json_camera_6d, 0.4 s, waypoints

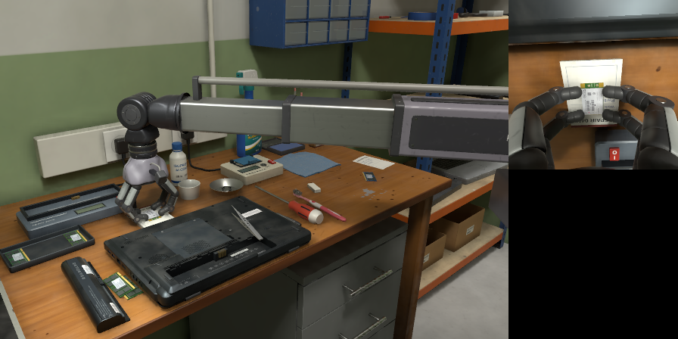R -238 108 1009, 0 93 36, -78 23 -58, 24, tips 18 -21 129, 18 19 130, -18 20 129, -18 -20 130. Camera 463, -1 -93 -36
{"arm": {"position": [-0.238, 0.108, 1.009], "rotation": [0.623, 0.277, -0.732, -0.783, 0.226, -0.580], "gripper": 0.024, "thumb": [0.018, -0.021, 0.129], "index": [0.018, 0.019, 0.130], "middle": [-0.018, 0.020, 0.129], "ring": [-0.018, -0.020, 0.130]}}

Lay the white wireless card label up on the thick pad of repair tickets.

{"arm": {"position": [-0.239, 0.107, 1.009], "rotation": [0.622, 0.274, -0.733, -0.783, 0.226, -0.580], "gripper": 0.027, "thumb": [0.018, -0.023, 0.130], "index": [0.018, 0.021, 0.130], "middle": [-0.018, 0.022, 0.130], "ring": [-0.018, -0.023, 0.130]}}
